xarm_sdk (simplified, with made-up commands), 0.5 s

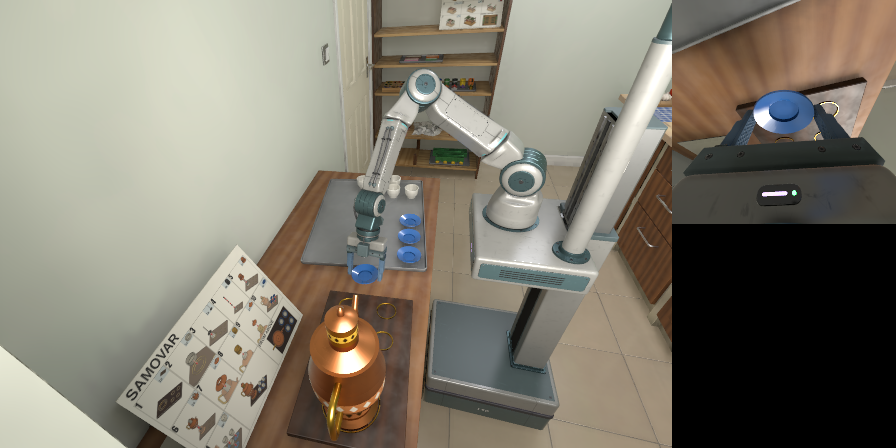R 477 278 87, 3 29 -96, -99 11 0, 84. Camera 304 965 827, 27 -75 -61, -96 -28 -8
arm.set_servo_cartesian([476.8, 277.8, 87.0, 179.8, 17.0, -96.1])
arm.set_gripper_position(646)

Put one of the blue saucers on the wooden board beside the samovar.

arm.set_servo_cartesian([498.2, 401.6, 93.3, 179.8, 17.1, -85.3])
arm.set_gripper_position(568)
